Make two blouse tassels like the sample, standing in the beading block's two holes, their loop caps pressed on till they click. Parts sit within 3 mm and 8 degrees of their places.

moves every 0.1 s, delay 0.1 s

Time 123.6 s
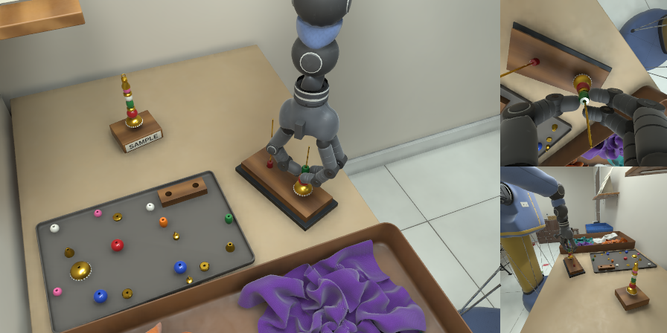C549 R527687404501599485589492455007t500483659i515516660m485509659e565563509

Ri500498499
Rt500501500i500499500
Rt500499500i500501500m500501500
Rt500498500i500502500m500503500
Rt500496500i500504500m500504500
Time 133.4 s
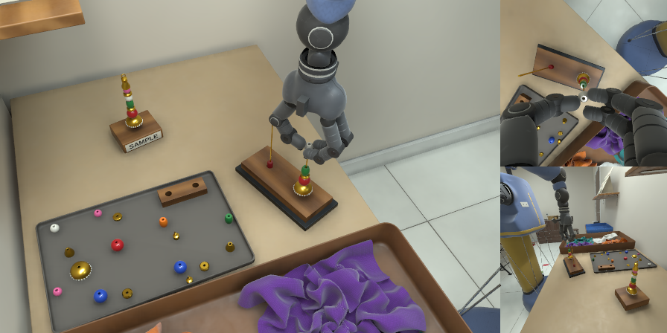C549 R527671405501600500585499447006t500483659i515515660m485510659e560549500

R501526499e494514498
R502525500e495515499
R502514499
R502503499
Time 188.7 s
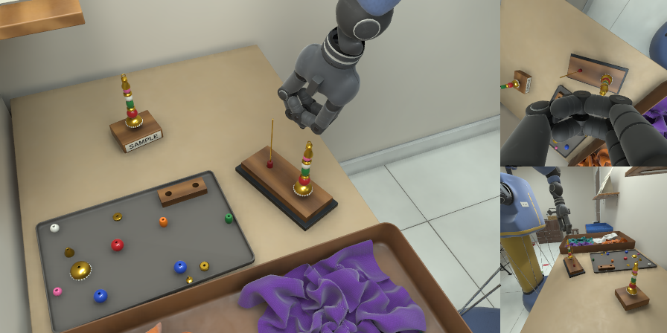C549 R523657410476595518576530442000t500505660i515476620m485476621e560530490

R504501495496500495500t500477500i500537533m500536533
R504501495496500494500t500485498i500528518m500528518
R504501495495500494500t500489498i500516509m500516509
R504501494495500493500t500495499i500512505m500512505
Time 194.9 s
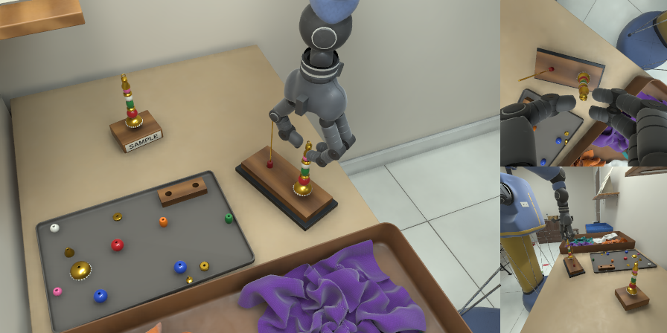C549 R527669404499600500580500439031t500472659i515526661m485525660e561543499

hold
R501494499t500499500m500502500
R501485499e505492502
R499477497500499500500
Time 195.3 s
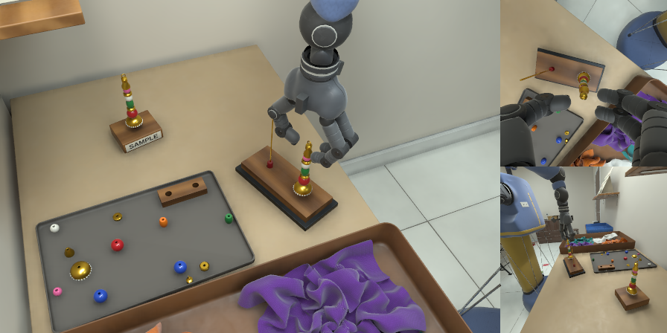C549 R527667405499600500580500439038t500469659i515529660m485529660e561543499

R494473494500498500500
R484481488500497500500
R469497480501495500500e481496476
R459510475501494500500e473501467
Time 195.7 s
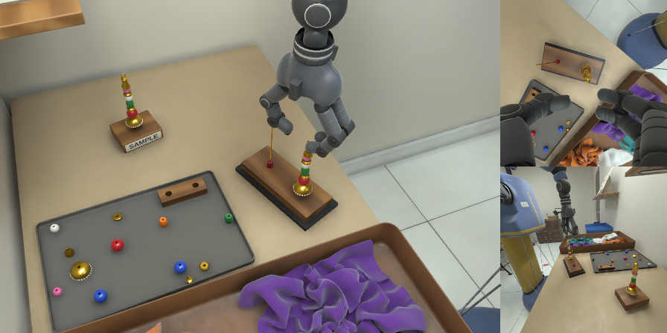C549 R521659401499600500582500443038t500469659i515530660m485530660e561537496

R457514473500494500500e473506466
R458515474500494500500e474509466
R458515474500494501500e475511466
R457515475500494502500e477511466
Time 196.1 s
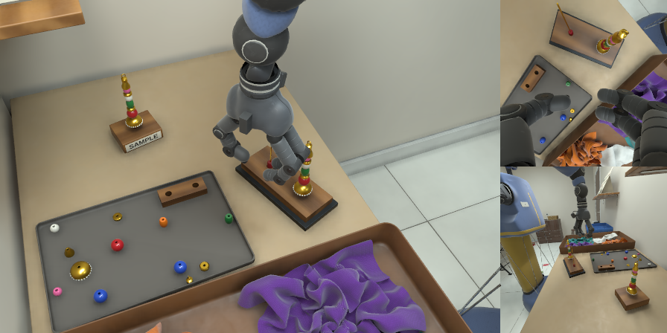C549 R502666389501600501587499451038t500469659i515530660m485530660e549538480

R457515476500493502500e478512465
R456515478500493501500e479513465
R454516479499494501500e480514464
R453516481499494502500
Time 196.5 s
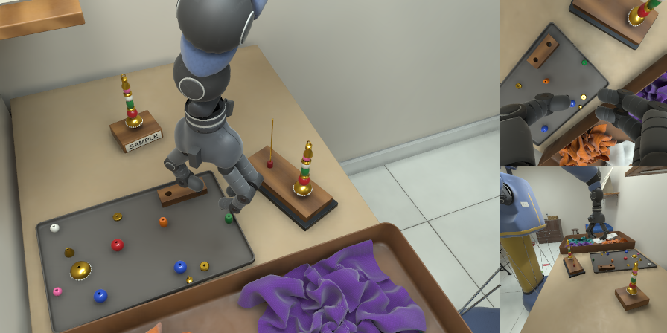C549 R482673379501600500592499460038t500469659i515530660m485530660e539543463

R453515483500494502500
R453516485500494502500
R452516486500493502500
R451515488500493502500
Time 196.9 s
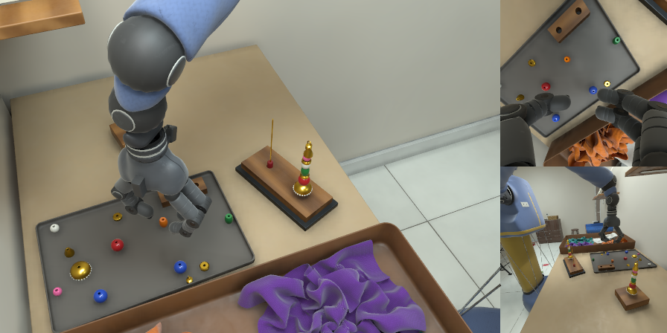C549 R460681371501600500595499469038t500469659i515530660m485530660e531549446

R451515489500494502500e485533458
R451515490500494502500
R451516491501494502500
R454516491501494502500
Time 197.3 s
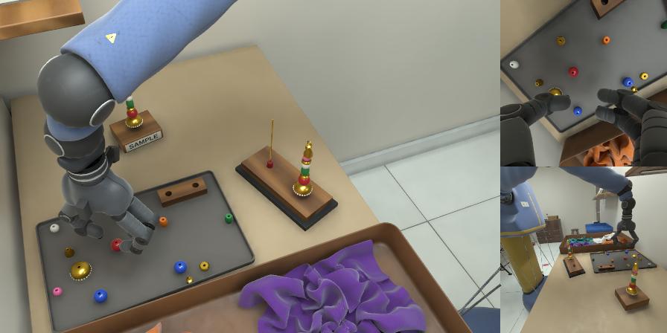C549 R438688366501600500598499478038t500469659i515530660m485530660e525561426

R461520492500494502500
R470521494500495502500e498547448
R484521497501497502500e500543462
R494517499501498502500
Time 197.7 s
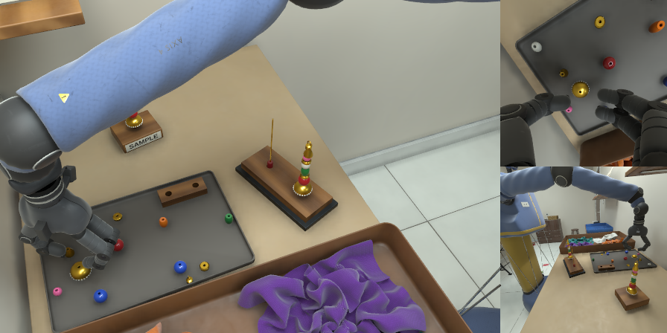C549 R422699362501600500599499487038t500469659i515530660m485530660e523580399

R499508501
hold
hold
hold
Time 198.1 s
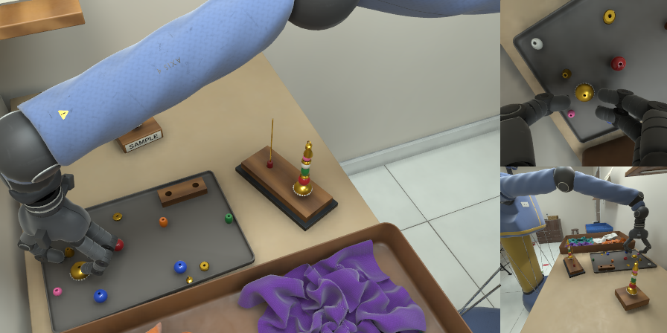C549 R421701363500600500599500487038t500469659i515530660m485530660e523582398

hold
hold
R503499501
R504499501
hold
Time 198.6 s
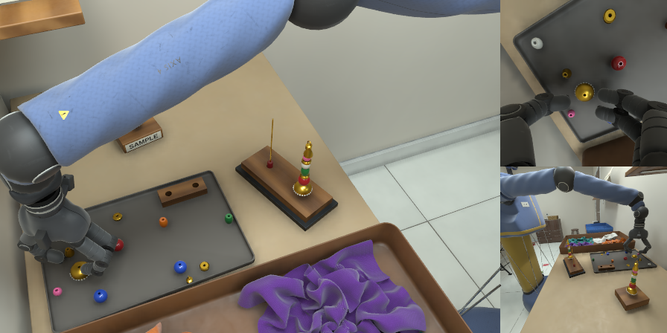C549 R421701363500600500599500487038t500469659i515530660m485530660e523582399

hold
hold
R502504499
R501509500
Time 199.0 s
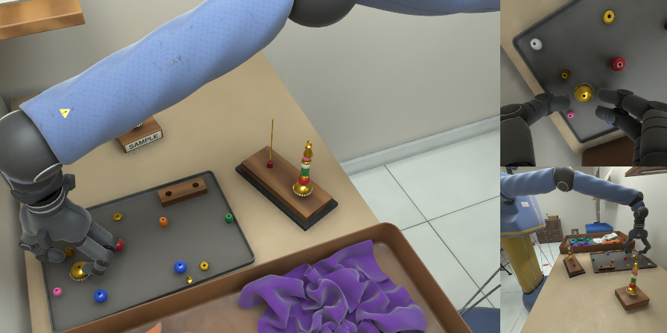C549 R421702363499600500599501487038t500469659i515530660m485530660e523582399

R502511500
R502511500
R503512500
R503510500
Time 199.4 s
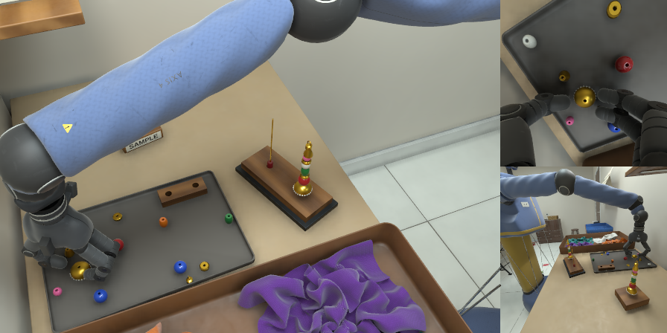C549 R421708363500600500599500487038t500469659i515530660m485530660e524588396

hold
R503500500
hold
hold
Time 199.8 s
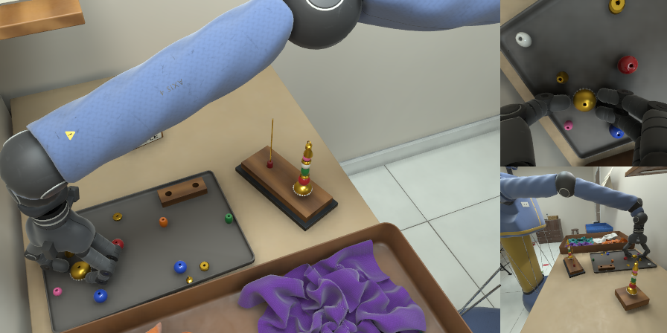C549 R421710363500600500599500487038t500469659i515530660m485530660e524589396

Rt500505500i500496500m500496500
Rt500506500i500495500m500495500
Rm500495500
Rt500503500i500495500m500495500
Rt500497500i500499500m500495500
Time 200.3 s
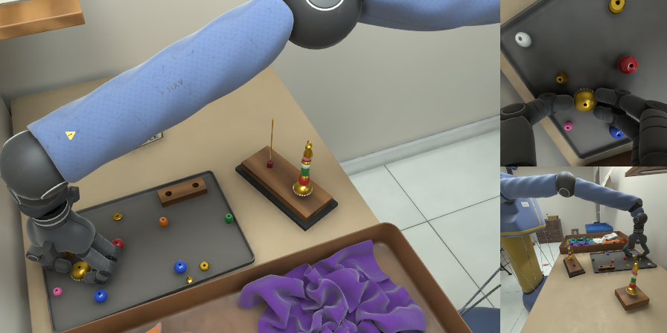C549 R421710363500600500599500487029t500474659i515526660m485525660e524589396

Rt500498499m500499499
Rt500501498i500499499m500499499
Rt500501499
R502497500t500502500i500498500m500499500
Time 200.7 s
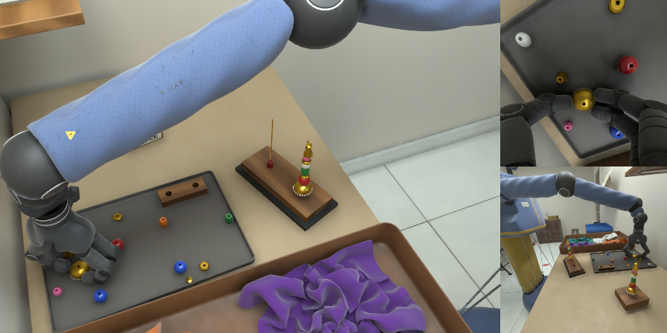C549 R421710363500600500599500487029t500472658i515524660m485523660e524589396

R502490500
R503481500
R506474501t500502499m500498499
R511472501i500498499
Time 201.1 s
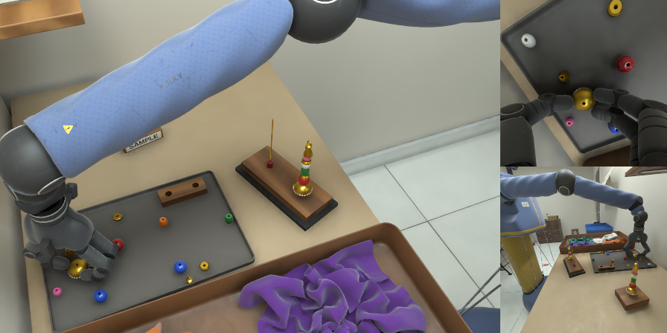C549 R421706363499600500599501487027t500473658i515524660m485523660e523586397

R524474500e499481530
R536476500500499499500e500481544
R544479502t500503499e503480549
R549483503500499499500i500497499e505482546
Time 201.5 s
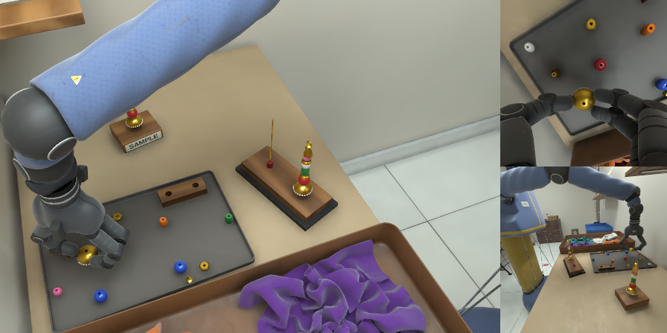C549 R432694363499600500599501488027t500473658i515524660m485523660e524571421

R549482506m500497499e507484545
R549483509499499499500e509479541
R548484514499498498500e511480540
R546483519e512485539
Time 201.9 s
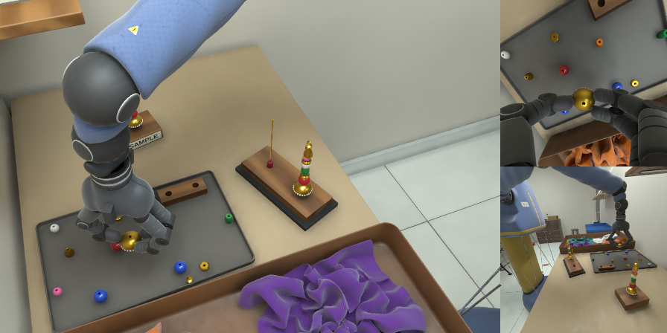C549 R451687366498600500599502490027t500473658i515524660m485523660e527562438

R544485523
R542485526500499498500
R540485530
R538485532500499498500
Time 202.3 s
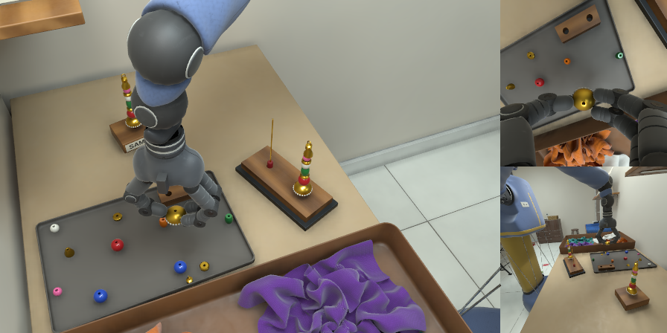C549 R472679378498600500600502492027t500473659i515523660m485522660e536554463

R536485534e520491539
R536486535501499499500e522490539
R535486535e524492539
R535486535500499499500
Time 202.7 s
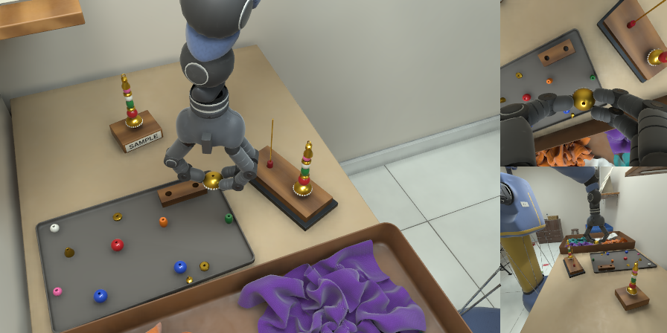C549 R486674392498600500600502493027t500473659i515523660m485522660e543551477

R535485535500499498500
R535486536501499498500
R534487534501499499500
R531487531500499499500e529499533
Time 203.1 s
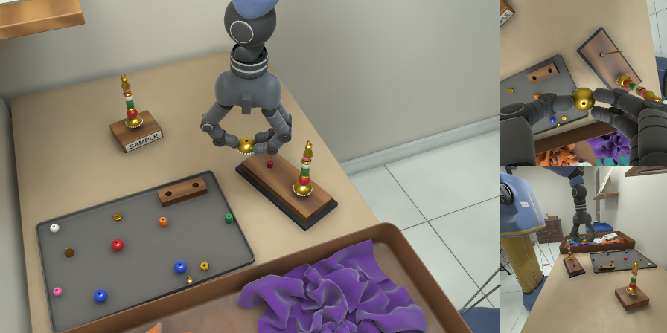C549 R501668408499600500600501495027t500473659i515523660m485522660e556549496

R525489525
R517492517
R509496508
R503498501501499499500
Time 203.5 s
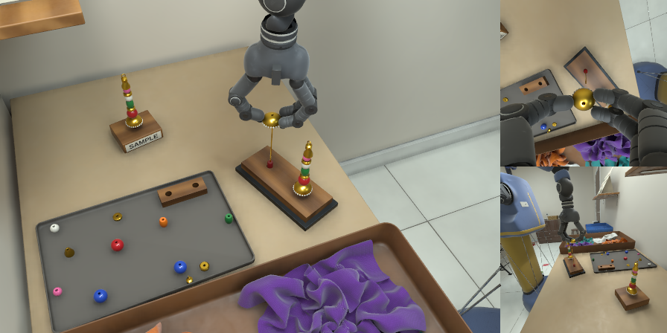C549 R511664420499600499600501496027t500473659i515523660m485522660e567548508

hold
hold
hold
hold
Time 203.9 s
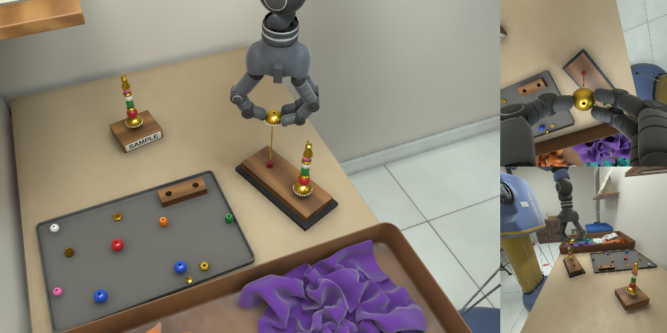C549 R512663420500600500600500496027t500473659i515523660m485522660e567548508

R501498499
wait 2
R501498499
R501498499
hold
R501500502501500501500
